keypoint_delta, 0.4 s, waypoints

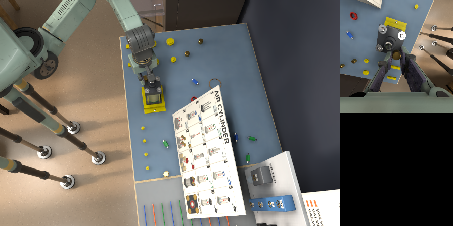R -71 938 468, 0 100 0, -91 0 -40, 19. Base. Camera 1938, 2 95 33, 100 -2 0

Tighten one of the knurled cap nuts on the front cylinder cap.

R500499500488500469511500531 B500500500
